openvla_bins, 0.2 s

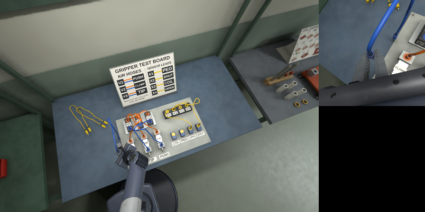R -224 254 870, -59 4 80, 43 -83 36, 13. Base. Camera 1086, 3 -39 -92

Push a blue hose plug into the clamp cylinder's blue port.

159 140 149 128 128 128 0 128 128 128
